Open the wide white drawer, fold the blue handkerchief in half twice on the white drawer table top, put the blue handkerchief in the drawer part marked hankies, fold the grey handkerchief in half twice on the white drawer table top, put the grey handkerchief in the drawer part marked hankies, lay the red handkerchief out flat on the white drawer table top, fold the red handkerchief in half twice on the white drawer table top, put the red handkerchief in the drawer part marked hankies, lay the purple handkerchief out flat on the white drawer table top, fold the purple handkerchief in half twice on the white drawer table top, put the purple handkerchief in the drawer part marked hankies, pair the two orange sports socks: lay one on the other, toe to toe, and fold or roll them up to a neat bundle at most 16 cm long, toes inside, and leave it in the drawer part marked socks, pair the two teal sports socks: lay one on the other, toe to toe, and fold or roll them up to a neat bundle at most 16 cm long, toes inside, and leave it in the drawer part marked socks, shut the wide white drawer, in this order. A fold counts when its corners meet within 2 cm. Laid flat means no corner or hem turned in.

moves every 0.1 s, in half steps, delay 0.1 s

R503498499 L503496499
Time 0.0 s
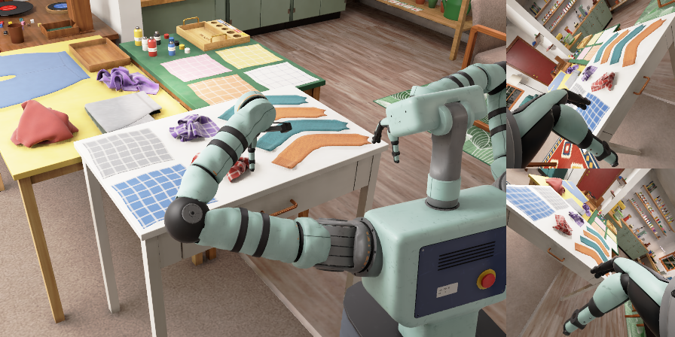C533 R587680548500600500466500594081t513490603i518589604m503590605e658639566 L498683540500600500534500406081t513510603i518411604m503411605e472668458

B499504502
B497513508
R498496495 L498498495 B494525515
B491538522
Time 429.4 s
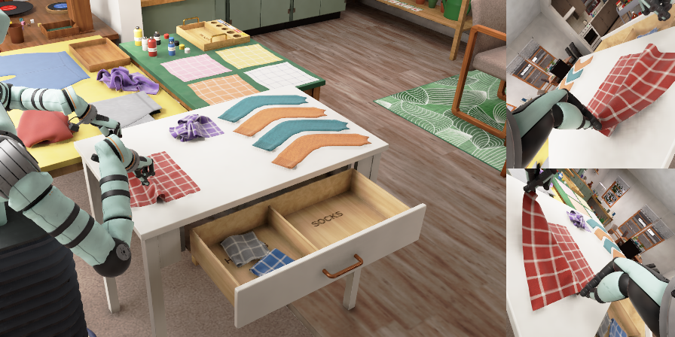C533 R426729577506599509558490581000t507541602i516534602m506537557e418721487 L392729629510599503405511471000t506457603i516470600m505459555e297702654

Rt505496502i499508503
hold
Ri500508503m500500502
R496498498
Rt505496501
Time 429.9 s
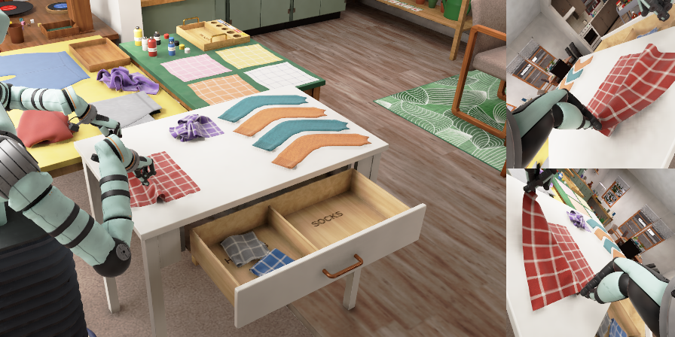C533 R426729577506599509558490581000t507540603i516536603m506537561e418721487 L392729629510599503405511471000t506457603i516470600m505459555e297702654

hold
Rt504496501i500506502
hold
Ri500505502
hold
Rt503497501
Ri501505502
hold
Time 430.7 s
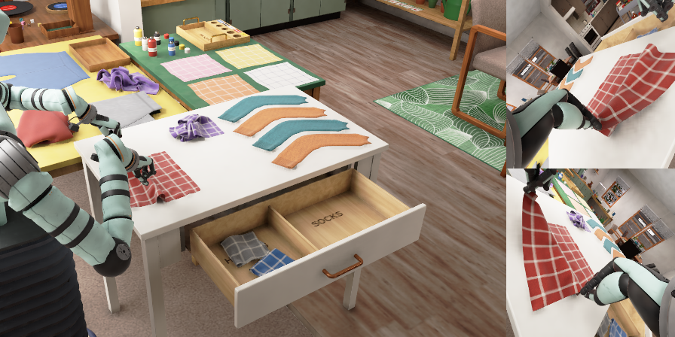C533 R425729577506599509558490581000t508540602i517538604m506537562e418721487 L392729629510599503405511471000t506457603i516470600m505459555e297702654

Rt503498501
Ri501504501m500500499
Ri500503501
Rt502500500i501501500m500500498
Ri501501501m500500498
Rt501495502i500508503m500499502
Rt500482504i500523505m499501516
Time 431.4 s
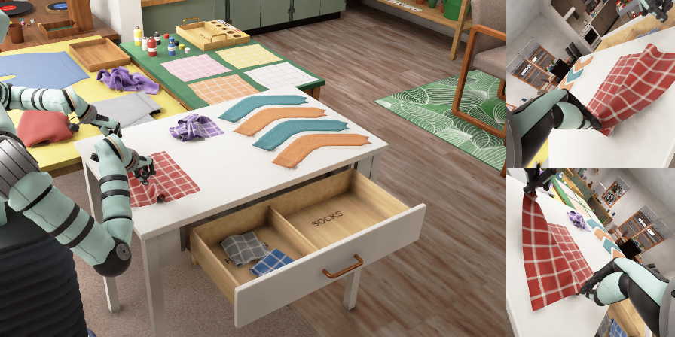C533 R425729577506599509558490581000t508540602i518539604m506536561e418721487 L392729629510599503405511471000t506457603i516470600m505459555e297702654

Rt497465504i503539503m498517537
Rt502460501i502540499m498544540
Rt504468498m499551527
Rt504478496
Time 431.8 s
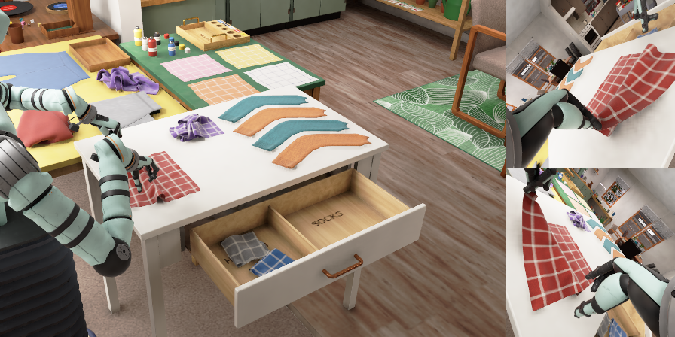C533 R425729577506599509558490581052t508505606i520577608m503562603e418721487 L392729629510599503405511471000t506457603i516470600m505459555e297702654

Rt502488497i499509497m500517500
Rt501494498m500506499
hold
hold
